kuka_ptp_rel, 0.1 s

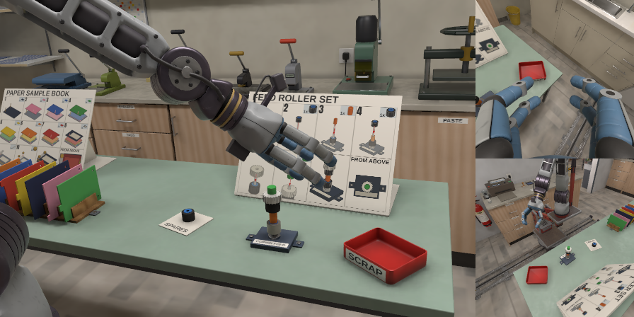R joints 58 -4 131 -19 4 94, 567 -450 275, 38 -66 -65, -74 -64 21, 58, tips 18 -41 147, 18 33 147, -18 33 147, -18 -33 147. Torso joints 378. Camera -91 -617 552, 85 38 -35, 38 -92 -8

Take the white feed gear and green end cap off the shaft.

PTP_REL {A1 -2.25, A2 0.07, A3 -1.42, A4 -1.38, A5 3.53, A6 2.25}
GRIP(47.6)
SET_thumb({thumb_x 0.0, thumb_y 3.6, thumb_z 0.0})
